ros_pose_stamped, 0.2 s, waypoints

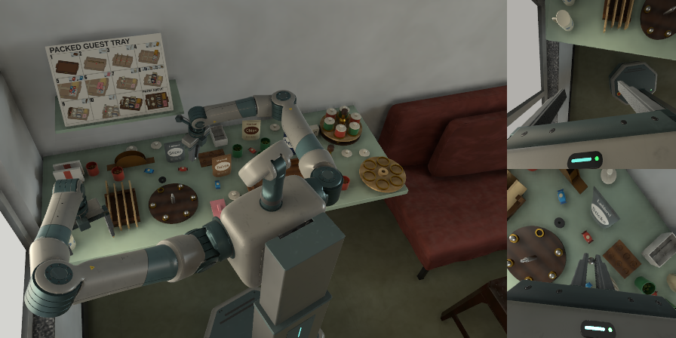R 661 -29 112, 17 6 -98, 39 -92 0, 16. L 345 495 290, 0 0 -100, 0 -100 0, 128. Base. Camera -576 509 1558, 54 -38 -75, -54 -84 4
right_pose: {position: {x: 0.6613, y: -0.0289, z: 0.1121}, orientation: {x: -0.976, y: -0.196, z: -0.088, w: 0.015}}
right_gripper: {position: 0.0164}
left_pose: {position: {x: 0.3445, y: 0.4946, z: 0.2900}, orientation: {x: 1.000, y: 0.000, z: -0.001, w: 0.001}}
left_gripper: {position: 0.1280}
base: {forward: 0.0000, left: 0.0000, turn_left: 0.000}

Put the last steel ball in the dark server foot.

right_pose: {position: {x: 0.6413, y: 0.0372, z: 0.1188}, orientation: {x: -0.976, y: -0.197, z: -0.087, w: 0.017}}
right_gripper: {position: 0.0116}
left_pose: {position: {x: 0.3448, y: 0.4944, z: 0.2900}, orientation: {x: 1.000, y: 0.000, z: 0.000, w: 0.001}}
base: {forward: -0.0002, left: 0.0007, turn_left: 0.001}
